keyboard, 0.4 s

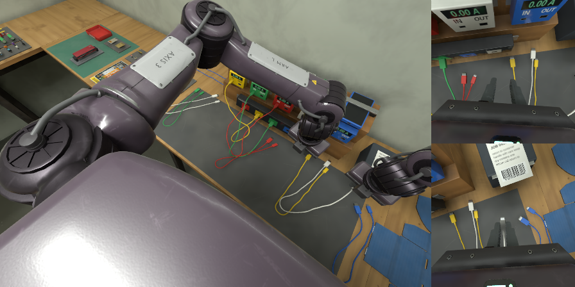R 442 559 181, 27 94 21, 60 0 -80, 11. L 305 558 318, 27 94 21, 61 0 -79, 28. Base. Camera 1473, 0 85 52, 100 0 0

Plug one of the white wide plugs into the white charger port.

R> d43 f45 s22 x11 L> d93 f6 s15 q1
